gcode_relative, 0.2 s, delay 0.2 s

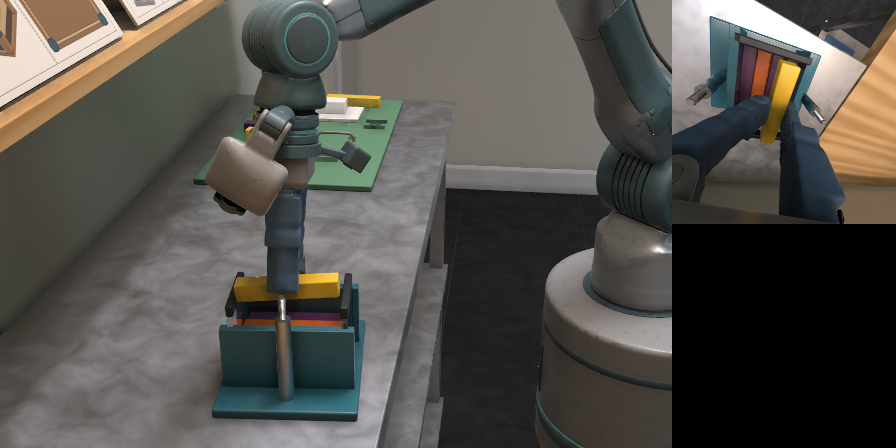R 324 550 123, -3 20 -98, -36 91 20, 18. Base. Camera -118 1296 574, 41 -81 -41, -90 -44 -2

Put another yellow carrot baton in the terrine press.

G91 G1 X-1.3 Y0.0 Z-2.4 A0.8 B-1.7 C-0.1 S10.4
